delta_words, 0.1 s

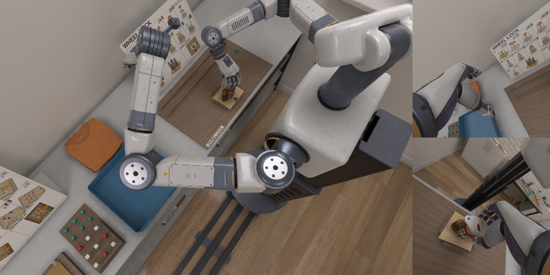R 77 896 604, -5 100 -5, 77 0 -64, 48, tips 15 15 125, 21 78 125, 4 79 126, -12 73 122, -28 75 109. L -222 638 478, 0 100 0, 81 0 -59, 96, tips 15 12 123, 21 -106 124, 4 -106 125, -13 -107 122, -28 -104 102. Base. Camera 1880, -3 94 33, 100 3 0

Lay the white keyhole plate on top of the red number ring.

R right 5 down 19 near 3 ccw 3 close 15t501512498i500494499m500495499r500500500l500500500 L right 0 B500500500
